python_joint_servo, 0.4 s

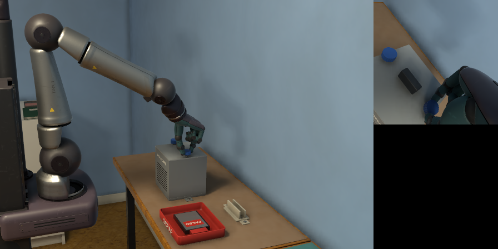R joints 8 -3 -4 121 34 35 -56, 446 -5 1004, -1 0 -100, 94 35 -1, 10, tips 14 30 124, 15 64 125, 7 45 63, -10 42 56, -22 42 51. Torso joints 610. Camera -39 -1246 1493, 35 89 -29, 93 -36 1
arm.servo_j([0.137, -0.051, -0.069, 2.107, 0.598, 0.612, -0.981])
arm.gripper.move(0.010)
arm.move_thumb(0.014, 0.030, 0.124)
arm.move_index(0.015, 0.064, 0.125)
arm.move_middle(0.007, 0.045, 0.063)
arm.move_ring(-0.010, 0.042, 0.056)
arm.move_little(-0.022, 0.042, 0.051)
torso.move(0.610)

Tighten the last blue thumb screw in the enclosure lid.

arm.servo_j([0.252, -0.116, 0.224, 2.165, -0.111, 0.454, 0.218])
arm.gripper.move(0.000)
arm.move_thumb(0.017, 0.041, 0.121)
arm.move_index(0.017, 0.052, 0.122)
arm.move_ring(-0.010, 0.044, 0.056)
arm.move_little(-0.021, 0.042, 0.051)
